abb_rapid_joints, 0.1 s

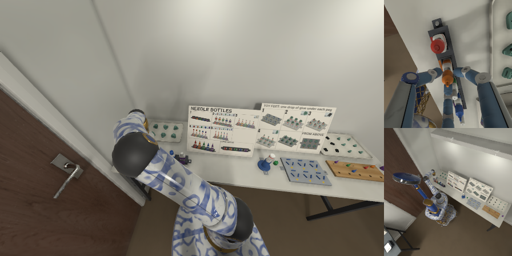R joints -65 46 -47 90 37 61 71, 480 288 876, -1 0 -100, 46 -89 0, 28, tips 0 -22 146, 19 11 147, -19 11 146. Torso joints 484. Base. Camera 18 135 1508, 67 -14 -73, -20 -98 0
MoveAbsJ [-65.2,45.5,-46.6,90.3,36.5,60.7,71.3], vmax, fine, tool0;
g_MoveTo 27.8;
Set_thumb [0.0,-21.7,146.2];
Set_index [18.9,10.6,146.6];
Set_middle [-19.2,11.3,146.2];
Set_torso [483.6];
Set_base [0.0,0.0,0.0];

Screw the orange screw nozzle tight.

MoveAbsJ [-62.1,43.4,-41.6,90.2,32.5,59.4,46.6], vmax, fine, tool0;
g_MoveTo 27.9;
Set_thumb [0.0,-21.3,146.2];
Set_index [18.7,10.5,146.6];
Set_middle [-19.3,11.4,146.1];
Set_torso [482.6];
Set_base [0.1,0.1,0.0];
